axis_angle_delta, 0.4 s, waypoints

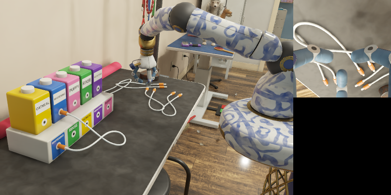R 448 -450 104, -5 -10 -99, 24 -97 9, 30, tips 0 -23 133, 20 11 132, -20 11 133. Base. Camera 526 802 582, -6 -91 -40, -100 4 7

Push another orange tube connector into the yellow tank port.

position: 0.0 0.0 0.0; rotation: -0.60 -0.07 0.80 0.1; gripper: 3.0; thumb: 0.0 0.0 0.0; index: 0.0 0.0 0.0; middle: 0.0 0.0 0.0
base: -0.1 -3.6 0.0
